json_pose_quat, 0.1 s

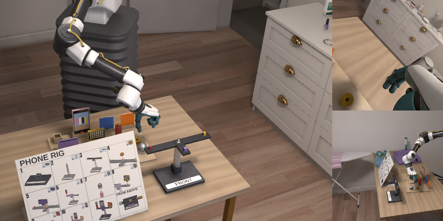R 324 -504 127, 0 0 -100, 62 78 0, 48, tips 15 15 124, 24 78 125, 6 78 125, -10 40 66, -21 39 60. Base. Camera 660 -2100 1373, -13 80 -58, 98 20 5
{"arm": {"position": [0.324, -0.504, 0.127], "rotation": [0.002, 0.329, 0.944, 0.002], "gripper": 0.048, "thumb": [0.015, 0.015, 0.124], "index": [0.024, 0.078, 0.125], "middle": [0.006, 0.078, 0.125], "ring": [-0.010, 0.040, 0.066], "little": [-0.021, 0.039, 0.060]}, "base": [0.000, 0.000, 0.000]}

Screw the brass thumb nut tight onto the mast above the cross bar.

{"arm": {"position": [0.304, -0.488, 0.105], "rotation": [0.002, 0.250, 0.968, 0.003], "ring": [-0.010, 0.041, 0.067]}}
